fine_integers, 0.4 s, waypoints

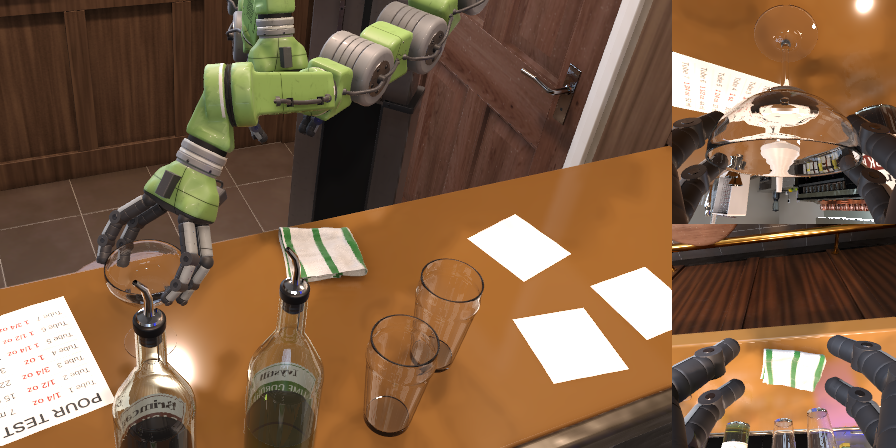R 445 18 1197, 32 28 -91, -65 76 0, 66, tips 18 -41 147, 18 41 147, -18 41 147, -18 -41 147. L 842 -5 1197, 62 -16 -77, 25 97 0, 87, tips 18 52 147, 18 -51 146, -18 -54 147, -18 55 147. Camera 1470 397 1894, -75 -20 -63, -33 94 11
44497,1839,119713,-9474,25538,2136,6552,1818,-4074,14670,1842,4079,14673,-1842,4107,14656,-1842,-4081,14697,84221,-502,119698,3121,24255,-1135,8708,1835,5223,14677,1842,-5085,14629,-1842,-5392,14661,-1842,5513,14658

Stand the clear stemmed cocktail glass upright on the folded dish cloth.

44505,1828,119708,-9477,25544,2122,6534,1821,-4070,14674,1842,4059,14669,-1842,4115,14649,-1842,-4089,14690,84226,-548,119974,3123,24253,-1135,6883,1835,4603,14680,1842,-3690,14624,-1842,-4085,14660,-1842,4175,14731
